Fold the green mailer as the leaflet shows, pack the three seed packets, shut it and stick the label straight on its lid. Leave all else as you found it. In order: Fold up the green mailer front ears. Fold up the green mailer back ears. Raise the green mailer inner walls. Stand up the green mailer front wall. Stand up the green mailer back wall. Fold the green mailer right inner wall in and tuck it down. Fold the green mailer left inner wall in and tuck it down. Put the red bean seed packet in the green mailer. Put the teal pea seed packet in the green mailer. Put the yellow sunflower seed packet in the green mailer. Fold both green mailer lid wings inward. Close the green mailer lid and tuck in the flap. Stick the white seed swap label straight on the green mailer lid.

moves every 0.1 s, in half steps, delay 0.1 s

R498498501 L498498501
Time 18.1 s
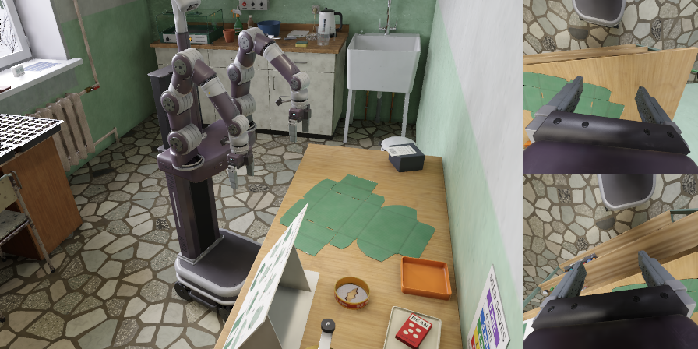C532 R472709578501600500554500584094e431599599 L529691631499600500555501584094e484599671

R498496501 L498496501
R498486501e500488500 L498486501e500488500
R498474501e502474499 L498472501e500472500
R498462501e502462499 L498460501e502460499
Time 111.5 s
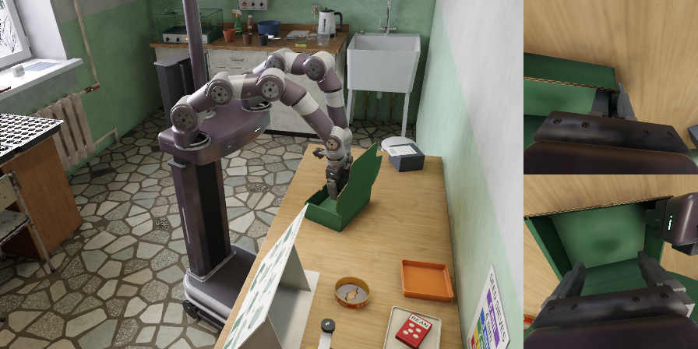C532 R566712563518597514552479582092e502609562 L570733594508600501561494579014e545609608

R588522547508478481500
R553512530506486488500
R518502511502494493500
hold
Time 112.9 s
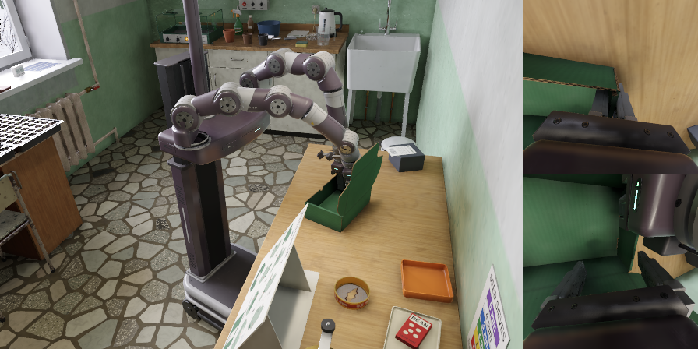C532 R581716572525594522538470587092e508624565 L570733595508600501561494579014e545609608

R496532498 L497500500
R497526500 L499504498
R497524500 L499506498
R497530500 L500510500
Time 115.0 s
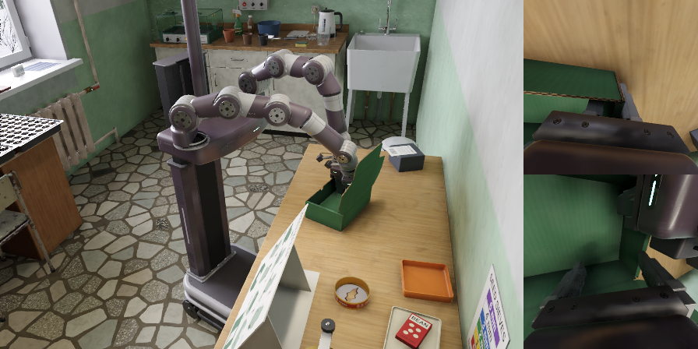C532 R581722572528592526536465586094e508631563 L570736595509600502561493579024e545613608

L506502498
L509504498
hold
hold
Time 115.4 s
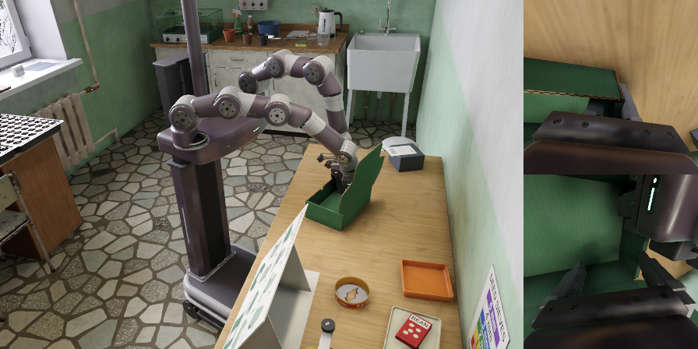C532 R581722572528592526536465586094e508631563 L570736594509600502561493579024e546613608

hold
L502500499500500500526
hold
hold
hold
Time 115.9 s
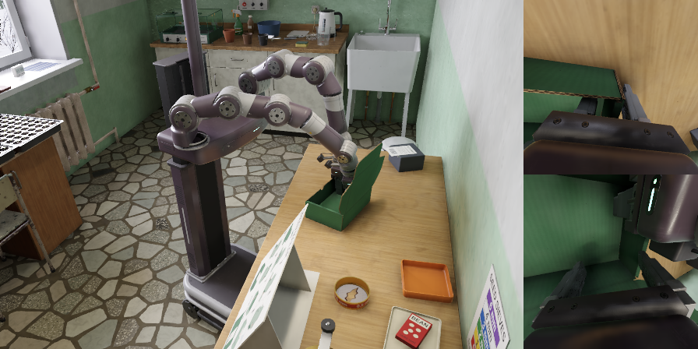C532 R581722572528592526536465586094e508631563 L570736594509600502561493579050e546613608

R493516498 L503492500500500503500
R493474498 L503464500498500504500
R485434494489504508500 L502436499498500504503
R459412486490508510500 L496420501495500504500
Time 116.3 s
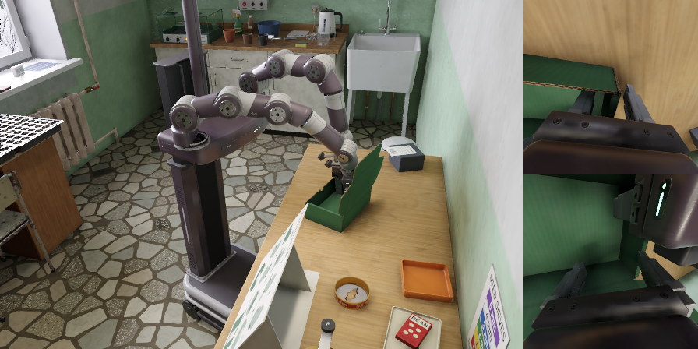C532 R580721571526593525537467586092e508629564 L571733594507600502561494579050e545610608

R426422475491512512496 L491416504495502504506
R405446464491516514500 L493418508496508505500
R396466458490520517492 L497428512498518504503
R394474455492520519500 L500448523497530502500
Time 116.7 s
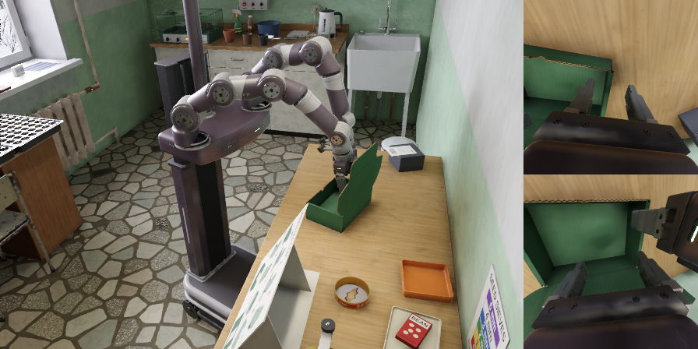C532 R568706566521596517547475585088e502607563 L571716595505600498563499578056e542596613

R392474453492518519492 L500464533497540500500
R395476454494516515500 L499478536497544500500
R396480451496516511500 L499484536499546498500
R396482445496514508500 L498488537499546498500
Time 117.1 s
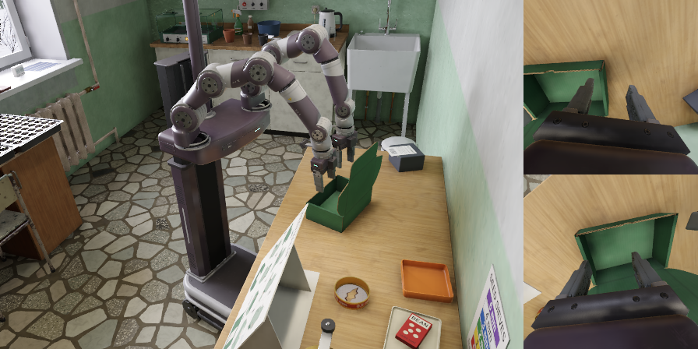C532 R546701556513599510560485578072e493593560 L571708601503600494581501558059e540588620

R398482444498514507500 L498488537498546497500
R401484444498514507500 L496488535498544497500
R399484446499514508497e459462468 L498488537499544498500e499494516
R399484446498512507500 L499488536499546498500
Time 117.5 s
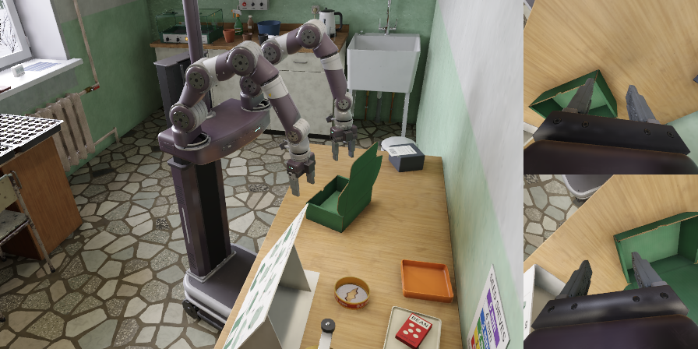C532 R525698545509599507569489572072e482584554 L571705609502600491596500528059e540585627

R398484444498512507500 L499488536498546497500
R399484446498514507500 L498490537498544497500
R399484446498514507500 L498488537498546497500
R399484446498514507500 L496488538499546498500
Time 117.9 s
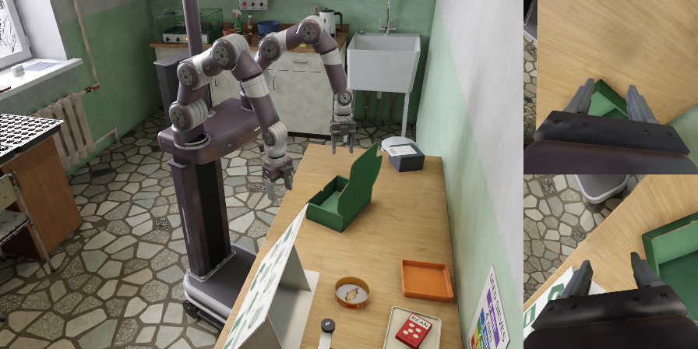C532 R505695533506600505576492565069e472577548 L571703616501599489600499495059e539583633

R399484446496512508500 L498486537499546498500
R399484446496512508500 L498488537499544498500
R399484446498514507500 L498488537498544497500
R400484447498514507500 L498488537498544497500
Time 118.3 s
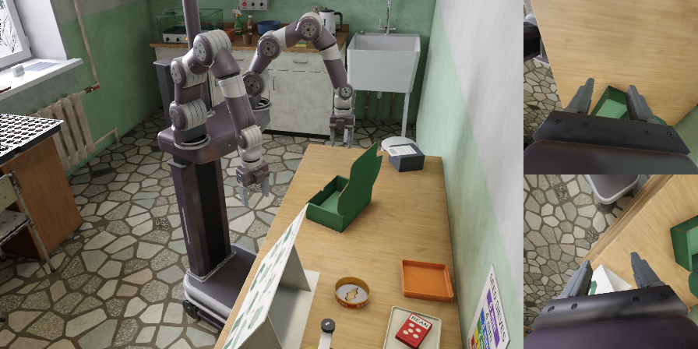C532 R484691521503600503582496558069e460573542 L571700624498599487592497462059e539582639

R412486453498512507500 L498490531499540498500
R447490472 L499494518500522500500
hold
L498500501500500500500
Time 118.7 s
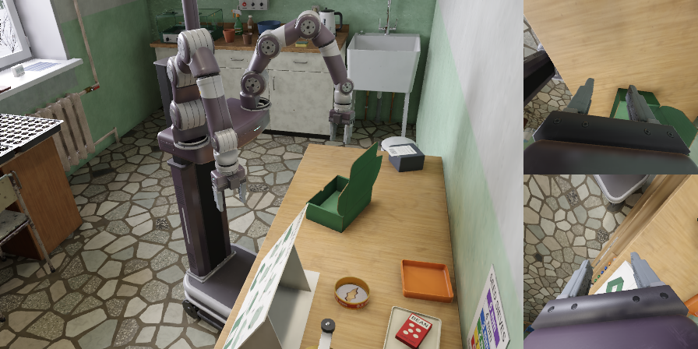C532 R467689512500600503586499551069e450571539 L571698630495599486579495439059e538581643

L498500501
hold
hold
hold
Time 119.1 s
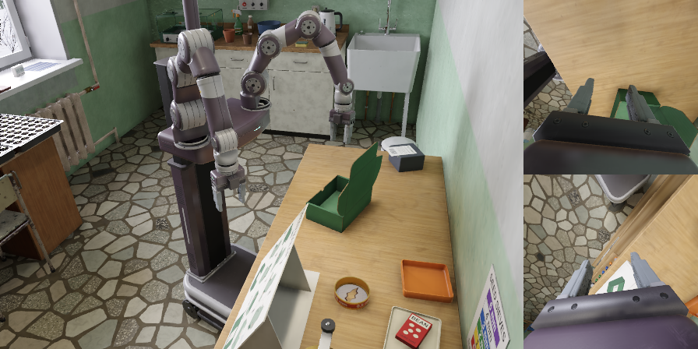C532 R467689512499600502586500551069e450571539 L571698630495599486579495439059e538581643

hold
L496498501
L494498502
L494498502
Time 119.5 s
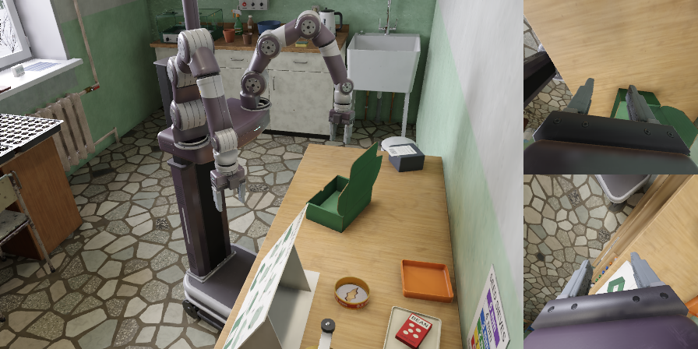C532 R467689511499600502586500551069e450571539 L571698630495599486579495439059e538581643

hold
hold
hold
B499499502
B498496506
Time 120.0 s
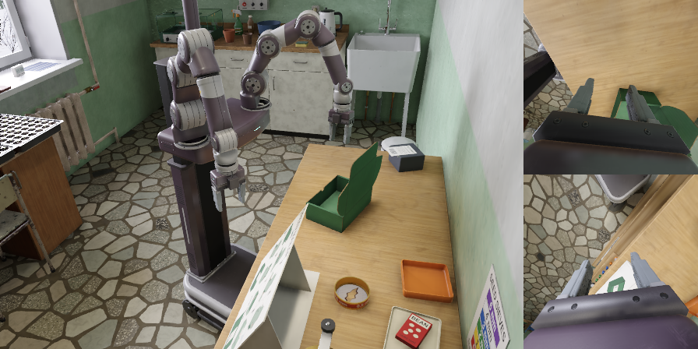C532 R467689511499600502586500551069e450571539 L570698630495599486579495439059e538581643

B496493512
B493490518
B491487524
B489483530
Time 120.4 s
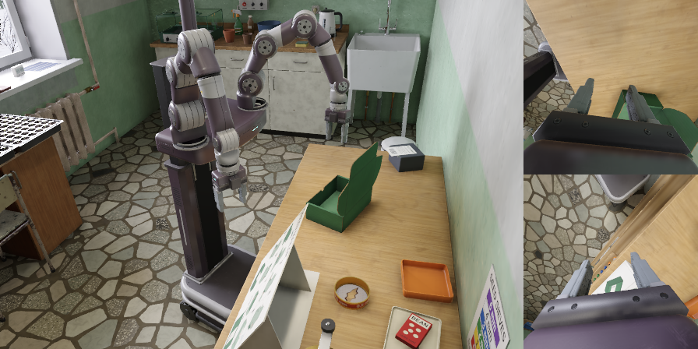C532 R468689511499600502584500554069e450571538 L566698634496599486582495442059e534581645

B488479536
B486477541
B484474546
B483471551
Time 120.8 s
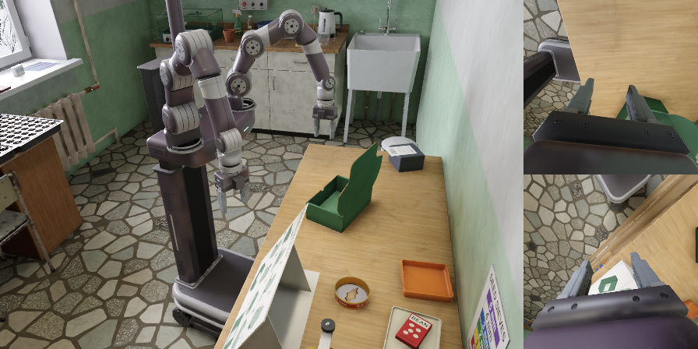C532 R470689510499600502577500564069e450571535 L554698643498599485588495452059e522581651

B481468556
B480465561
R495500498 B479464564
B477461568
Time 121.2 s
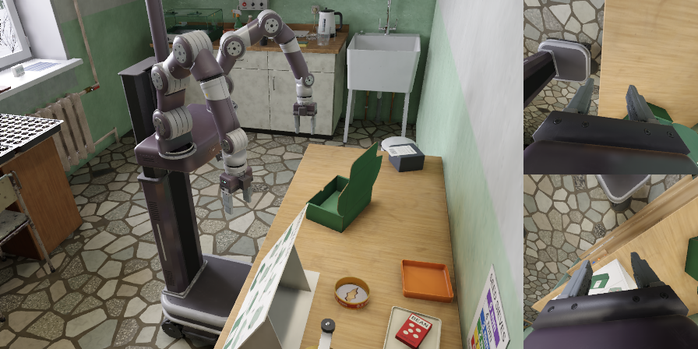C532 R474689509498600502565500576069e449571530 L534698655500599485595495468059e502581656

B476459571
B476456575
B475455578
B474454580
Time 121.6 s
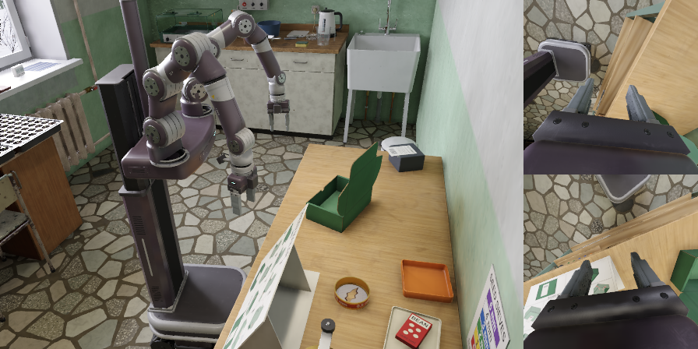C532 R479689508498600501547500588069e450571524 L506698664503599485599495489059e475581658

B473453582
B473451584
B473451585
B473450586
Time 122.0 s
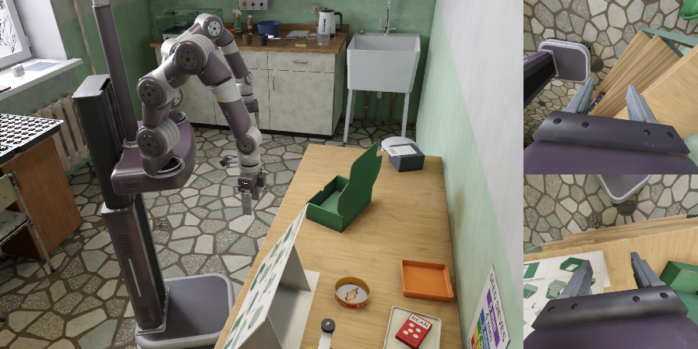C532 R485689509498600501524500597069e453571517 L472698666507599487599495514059e444581653

B473450586
B472450586
B472450587
B473451585
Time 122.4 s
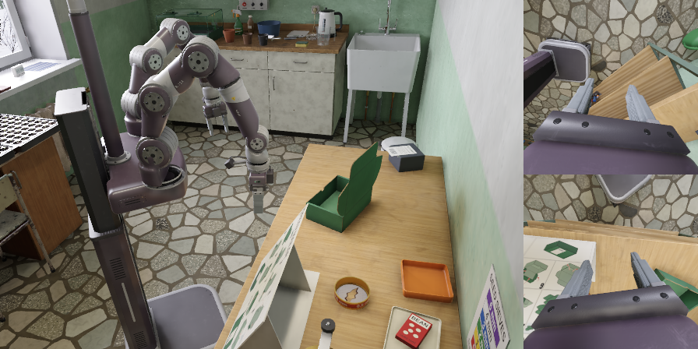C532 R490689511498600500498500600069e458571511 L438698660510599489592495539059e414581640

B473451585
L501498498 B473452582
B474453581
B475455579
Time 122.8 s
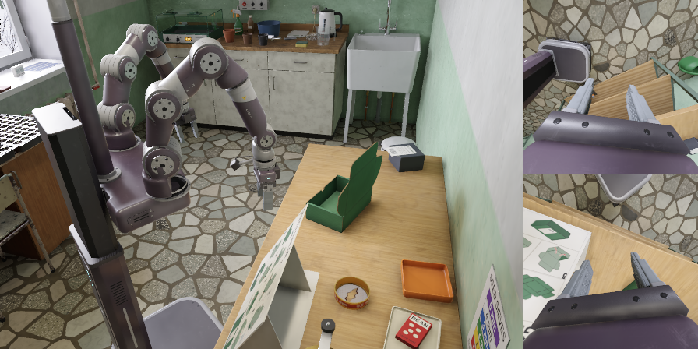C532 R495689515498600499473500596069e464571506 L407698646513599492579495561059e389581620

B475456577
B476458573
B477461568
B479463564
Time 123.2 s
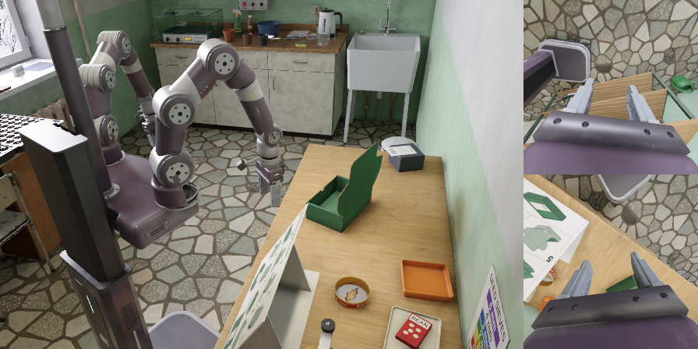C532 R498689519498600499452500588069e470571504 L384698627514599495564495577059e371581598

B480465561
B481468556
B482471551
B484473547
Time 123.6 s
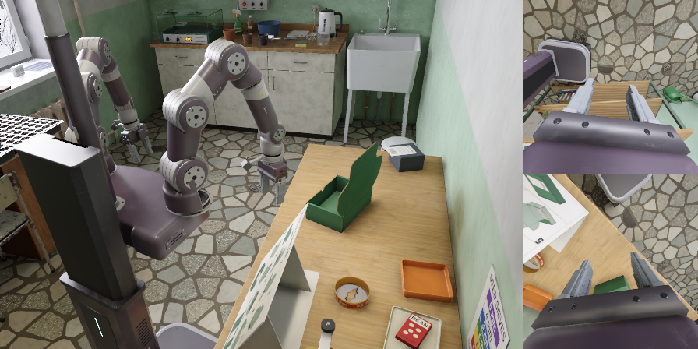C532 R501689522498600499437500578069e475571502 L368698608515599497549495587059e361581577

B486477541
B488480536
B489483531
B491486525
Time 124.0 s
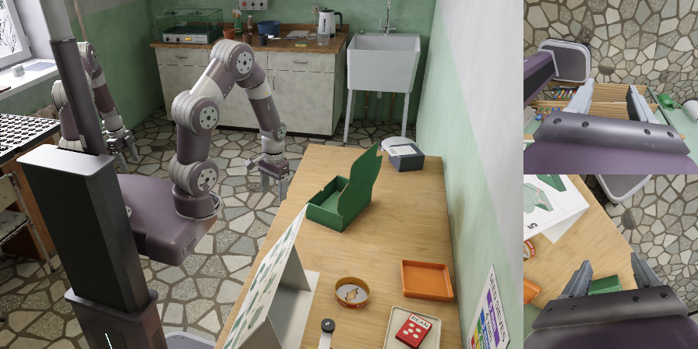C532 R502689525498600498428500570069e479571502 L360698594515599499538495592059e356581561

B493489519
B496492514
B498496507
hold
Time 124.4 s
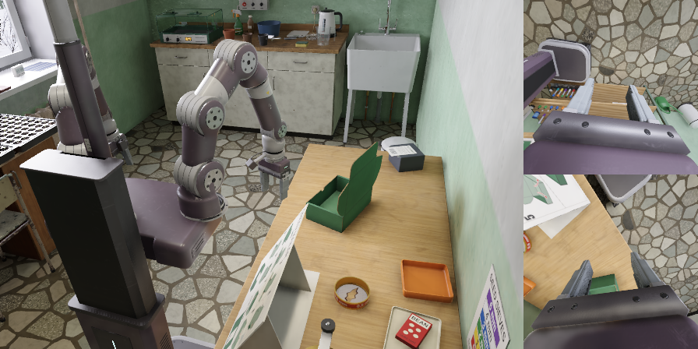C532 R502689526498600498425500566069e481571502 L357698588515599500533495594059e355581554

hold
hold
hold
hold
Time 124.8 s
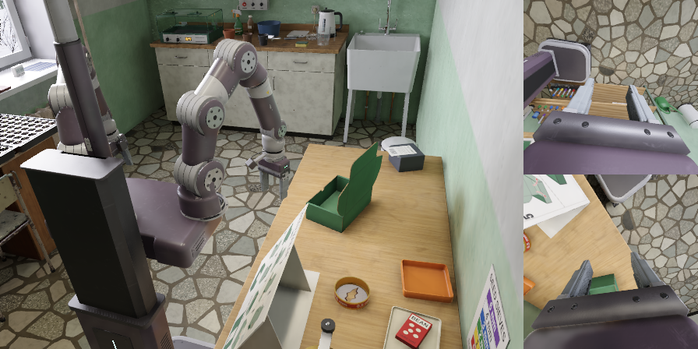C532 R502689527498600498425500566069e481571502 L357698588515599500533495594059e354581553

hold
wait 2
E494500
E475500
E446500
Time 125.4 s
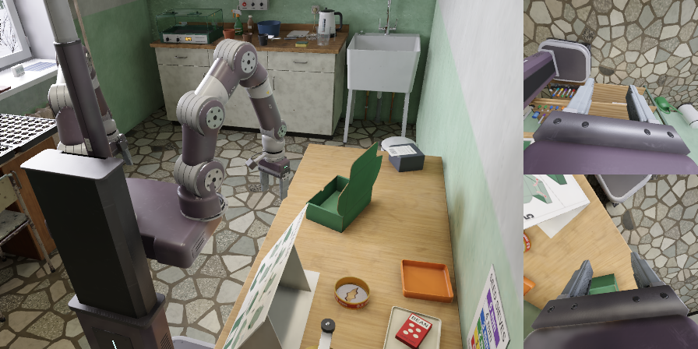C532 R502689527498600498425500566069e481571502 L357698588515599500533495594059e354581553

E413500
E383500
E361500
E350500
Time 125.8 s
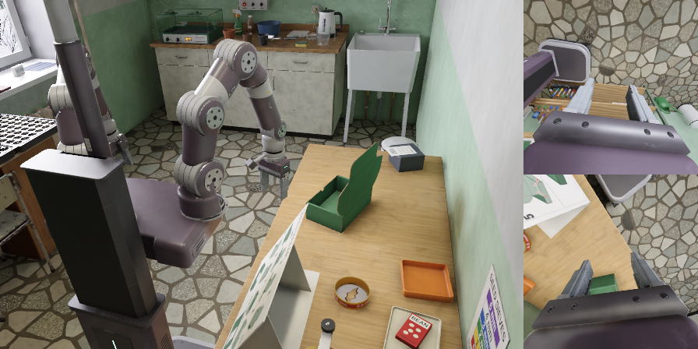C532 R502689527498600498425500566069e481571502 L357698588515599500533495594059e354581553

E351500
E363500
E386500
E419500
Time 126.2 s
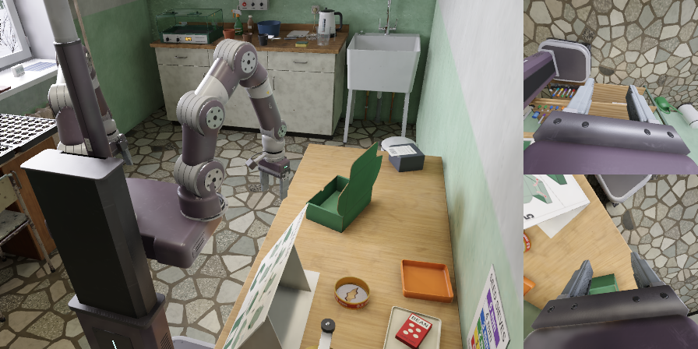C532 R502689527498600498425500566069e481571502 L357698588515599500533495594059e354581553

E453500
hold
hold
hold
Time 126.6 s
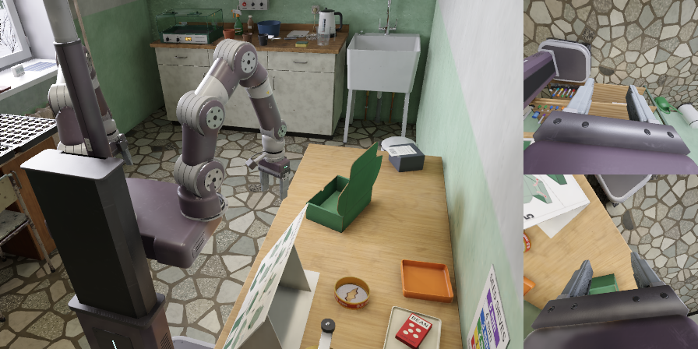C532 R502689527498600498425500566069e481571502 L357698588515599500533495594059e354581553

hold
hold
hold
R536496470
R572492443502502500500
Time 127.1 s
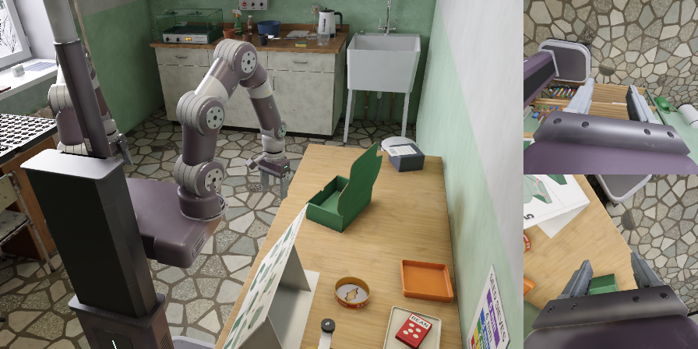C532 R503689526498600498425500566069e481571502 L357698588515599500533495594059e354581553

R589492431
R589492429500502498500
R589492431
R587492433500502496500
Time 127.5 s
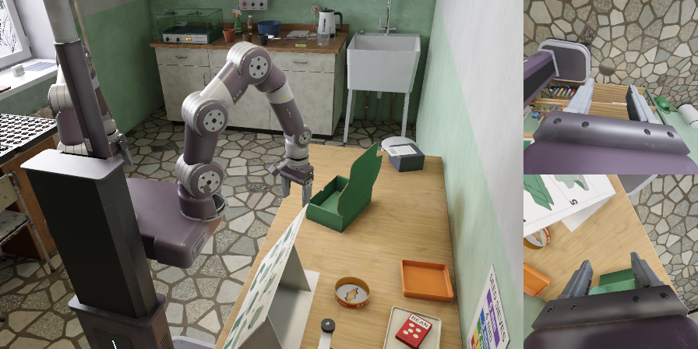C532 R521687512498600500426499567069e489571494 L357698588515599500533495594059e354581553

R587492431
R585494427500502498500
R583500423500504498500
R579506421
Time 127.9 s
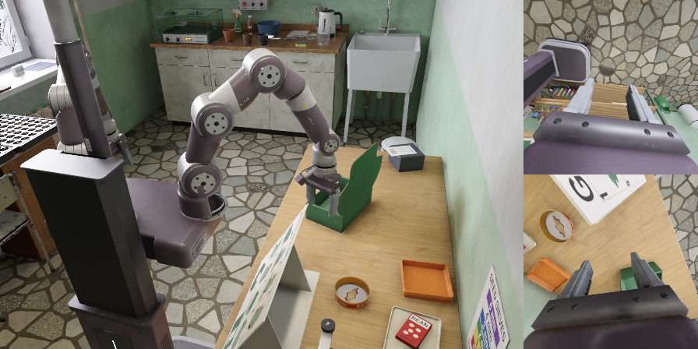C532 R540686497499600501427499568069e498574486 L357698588515599500533495594059e354581553

R573514417498504498500
R567520413498506498500
R563526411498506496500
R563530411500506496500
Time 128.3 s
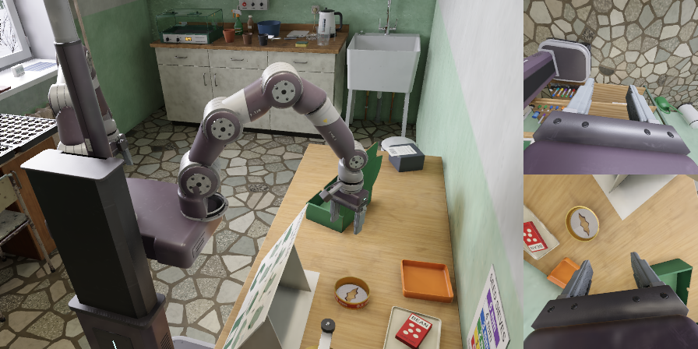C532 R555690480499600501429499571069e508580477 L357698588515599500533495594059e354581553

R561532411500504496500
R559536410498502494500
R557540412498500490500
R559542412500498488500
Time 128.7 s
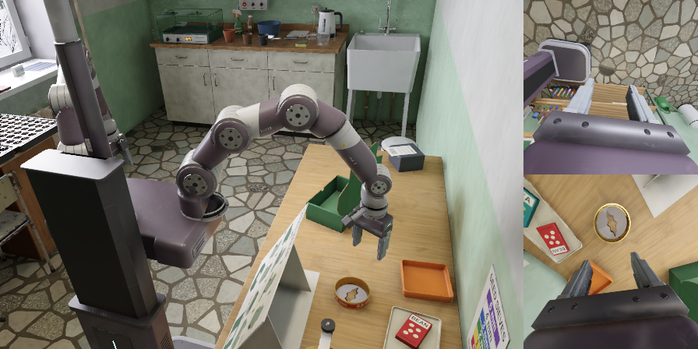C532 R568697461502600501431501572069e517590467 L357698588515599500533495594059e354581553

R557544412500496488500
R557546412500496486500
R557544412500496486500
R555544414500496488500
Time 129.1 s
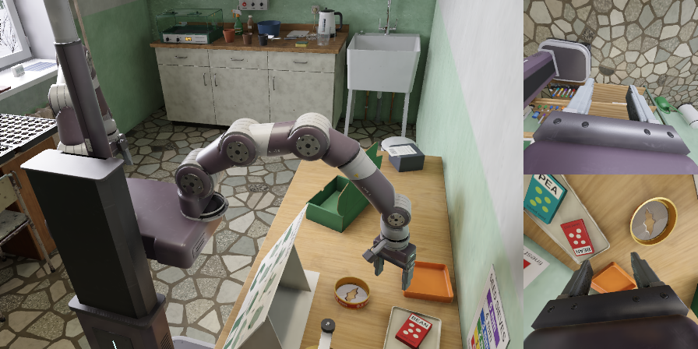C532 R581707443510600502429506571069e524603456 L357698588515599500533495594059e354581553

R557544414498496486500
R553540420498496486500
R532524450
R510508480
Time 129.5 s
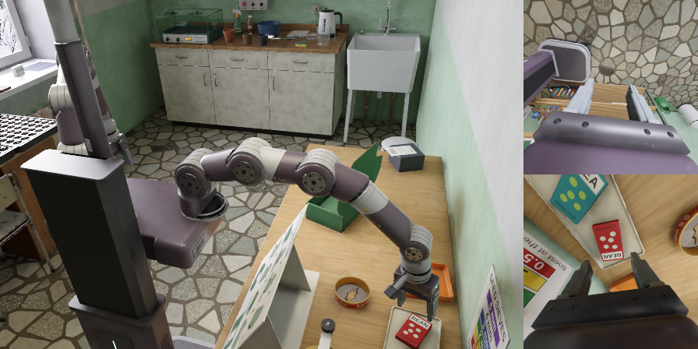C532 R592716426517599502428511568069e527620446 L357698588515599500533495594059e354581553

hold
hold
hold
hold
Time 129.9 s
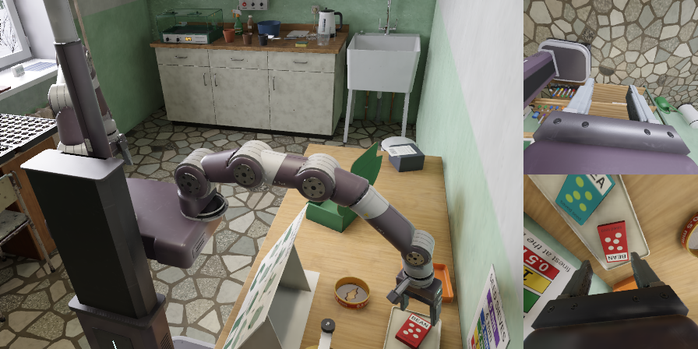C532 R593716425518598502428512568069e527623444 L357698588515599500533495594059e354581553

hold
R498498502
hold
hold
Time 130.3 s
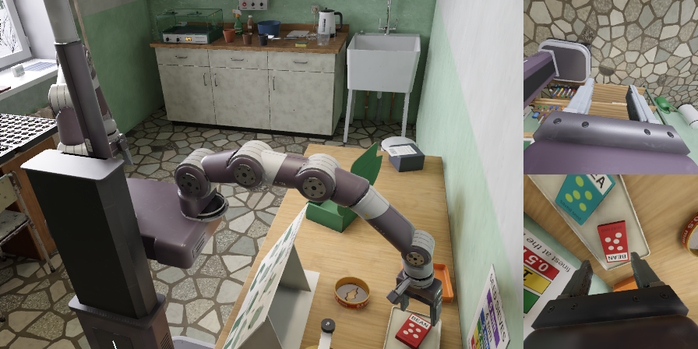C532 R593716425518598502428512568069e527623444 L357698588515599500533495594059e354581553

hold
R494540500504500502500
R492580500506498506500
R492584500506498506500
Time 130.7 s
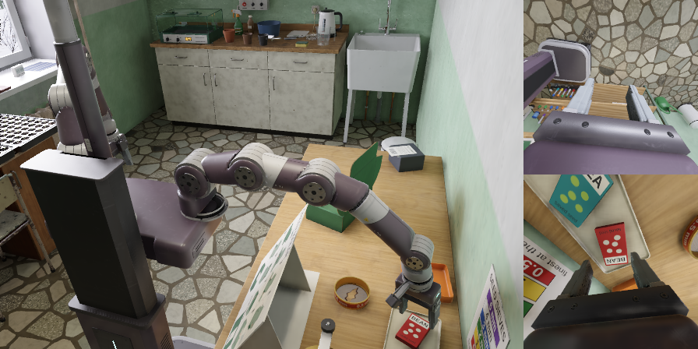C532 R592722425517599504428510569069e528626444 L357698588515599500533495594059e354581553

R496562500
R496534502
hold
hold
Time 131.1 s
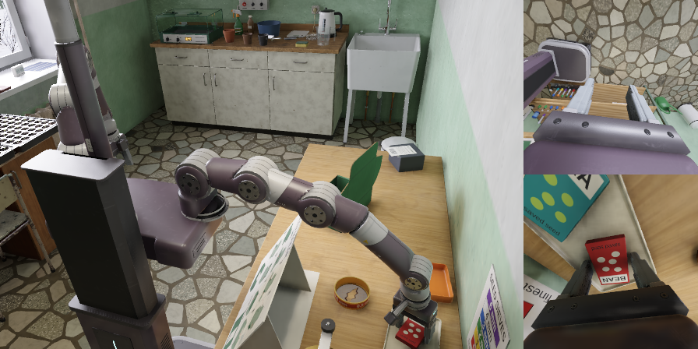C532 R592734425514599506427507568069e528641443 L357698588515599500533495594059e354581553

hold
R500498498500500500496
hold
R498498500500500500496
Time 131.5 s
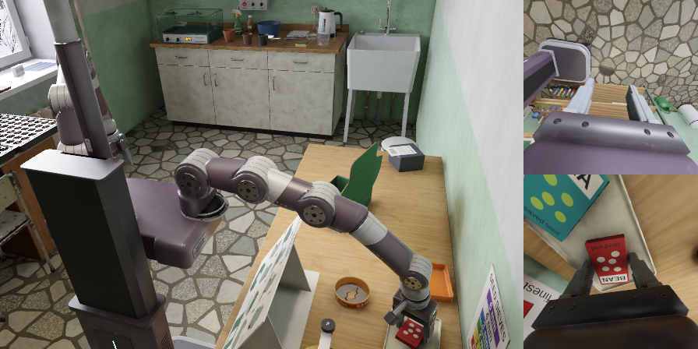C532 R592734425514599506427507568065e528641443 L357698588515599500533495594059e354581553

hold
R498496500500500500496
hold
R498498500500500500496
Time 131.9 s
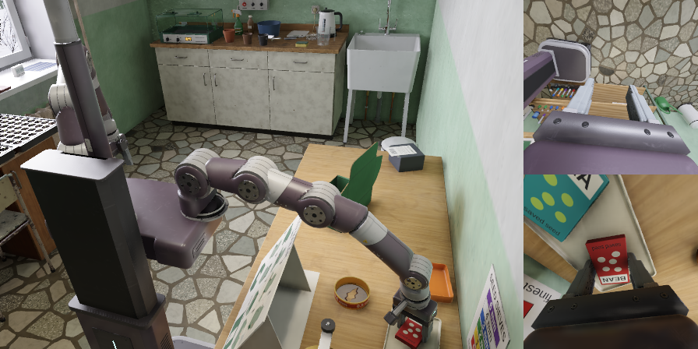C532 R592733425514599506427507568058e528641443 L357698588515599500533495594059e354581553

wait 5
R498496500
hold
hold
hold
R496454506498504498500
R490414516496510496500
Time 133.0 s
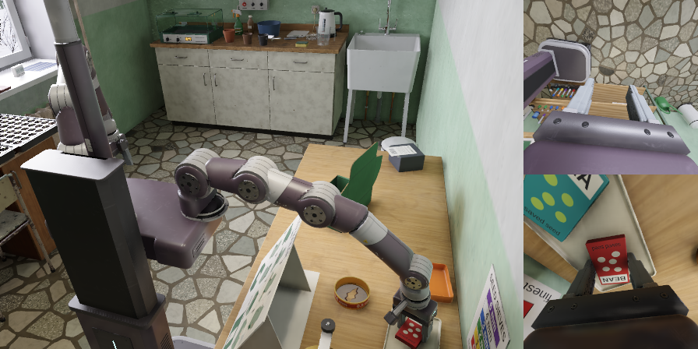C532 R592733425514599506427507568057e528641443 L357698588515599500533495594059e354581553

R476406540498520496500
R463424562502532500500
R457438578502542502500
R455448584504546502500
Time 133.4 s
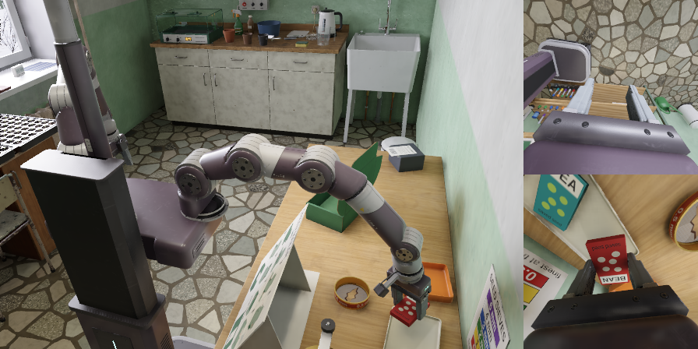C532 R588717433518598502438510578057e527616448 L357698588515599500533495594059e354581553

R453450586504546502500
R451450584504544502500
R451450584504546502500
R451450586504546502500
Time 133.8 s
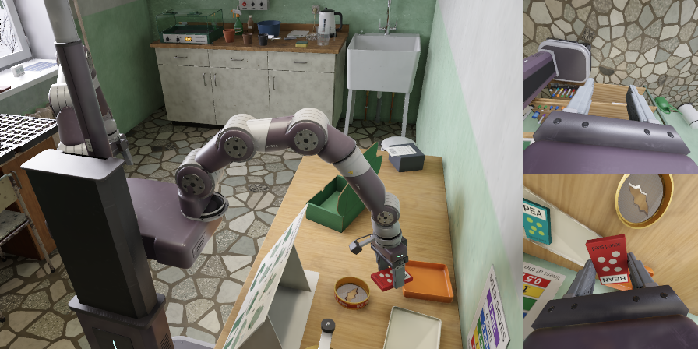C532 R579706451518598498467508594057e522599460 L357698588515599500533495594059e355581553

R453450586504546502500
R453450586504546502500
R451450586504546502500
R451452584504546500500
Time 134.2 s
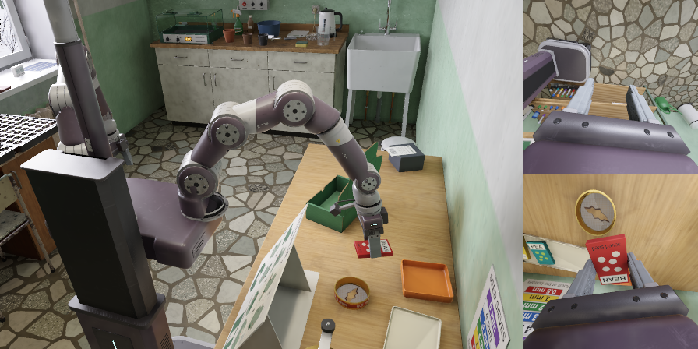C532 R569696469516598494501506600057e514587472 L357698588515599500533495594059e355581553

R453452584506546500500
R453452584506546502500
R453452584504546502500
R451454586504544502500
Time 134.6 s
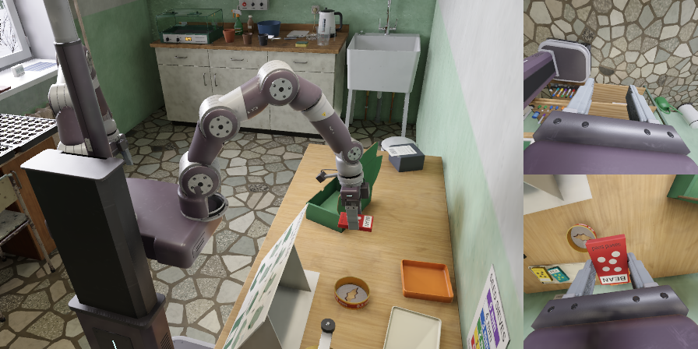C532 R560686487514599492534502594057e505579482 L357698588515599500533495594059e355581553

R451460588504540500500
R451470590504534500500
R449486592502524502500
R449500594502516502500
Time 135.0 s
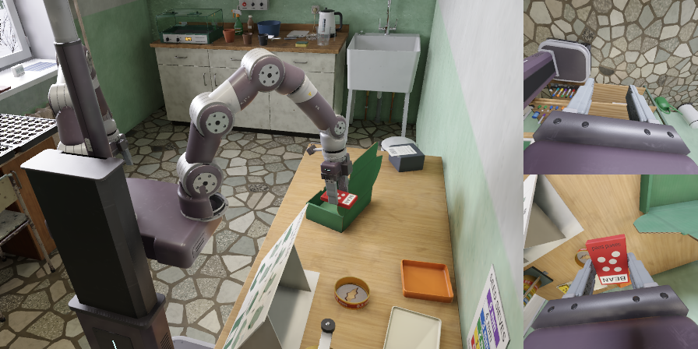C532 R550678506512599491560500580057e497574491 L357698588515599500533495594059e355581553

R451510594
R453514594502504500500
R457520592502504500500
R467528592
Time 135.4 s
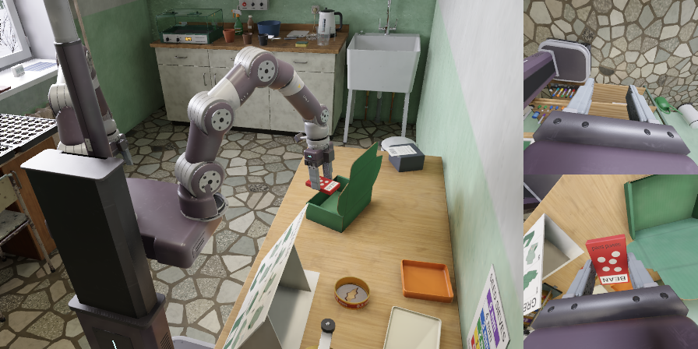C532 R540680526511599490566500575057e493576501 L357698588515599500533495594059e355581553

R495544586
R525558574504498500500
R550566560504494498500
R562568549504492496500
